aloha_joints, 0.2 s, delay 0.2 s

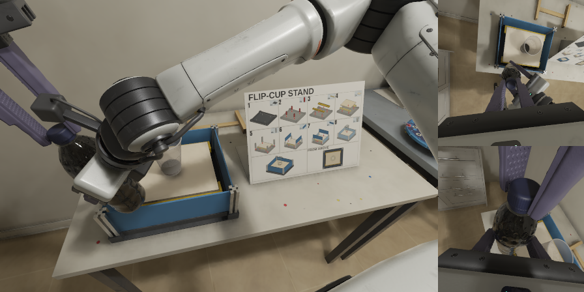R joints 114 17 -106 116 -110 53 -123, 453 84 1034, 47 42 -78, 78 -62 13, 68. L joints 114 31 -80 91 -65 101 -108, 439 95 1178, 3 -18 -98, 10 -98 18, 30. Torso joints 374. Base. Head -23 43. Camera 147 -32 1349, 68 -28 -68, -39 -92 0
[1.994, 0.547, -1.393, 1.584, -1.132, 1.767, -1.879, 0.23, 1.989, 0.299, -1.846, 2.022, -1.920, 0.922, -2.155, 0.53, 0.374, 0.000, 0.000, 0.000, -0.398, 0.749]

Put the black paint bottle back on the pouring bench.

[1.971, 0.547, -1.362, 1.583, -1.145, 1.783, -2.063, 0.00, 1.992, 0.298, -1.845, 2.032, -1.935, 0.926, -2.138, 0.48, 0.375, 0.000, 0.000, 0.000, -0.398, 0.749]
